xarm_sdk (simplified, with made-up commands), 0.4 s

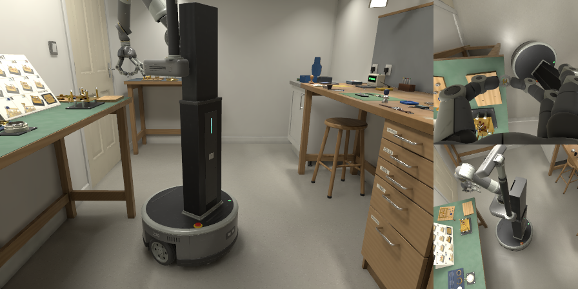R 499 -30 1023, -3 -2 -100, -89 -46 4, 19, tips 0 -24 157, 30 110 168, 0 18 160, -30 110 168. Base. Camera -1003 1206 1130, 53 -79 -30, -83 -55 0
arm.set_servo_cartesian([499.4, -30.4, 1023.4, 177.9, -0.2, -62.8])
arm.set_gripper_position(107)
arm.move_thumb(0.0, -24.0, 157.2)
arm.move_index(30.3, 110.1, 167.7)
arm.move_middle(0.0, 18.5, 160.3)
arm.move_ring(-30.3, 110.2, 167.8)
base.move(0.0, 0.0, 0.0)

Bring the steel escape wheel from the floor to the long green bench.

arm.set_servo_cartesian([502.6, 62.8, 985.0, 178.2, 0.2, -45.8])
arm.set_gripper_position(22)
arm.move_thumb(0.0, -20.3, 156.7)
arm.move_index(30.3, 103.5, 172.2)
arm.move_middle(0.0, 12.1, 158.3)
arm.move_ring(-30.3, 104.8, 171.3)
